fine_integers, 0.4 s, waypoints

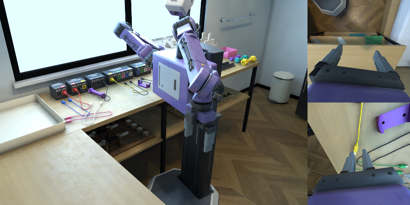R -135 -489 67, -5 -1 -100, 21 -98 0, 24. L 330 486 278, 0 0 -100, 0 100 0, 94. Base. Camera 847 1066 801, -46 -77 -45, -86 51 0
-13503,-48879,6693,31169,3294,-761,2375,32955,48616,27772,1,31414,3,9400,0,0,0

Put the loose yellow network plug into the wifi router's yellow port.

-13995,-47974,4881,31281,-2964,-72,2375,32946,48609,27775,4,31408,5,9400,-7,0,-2
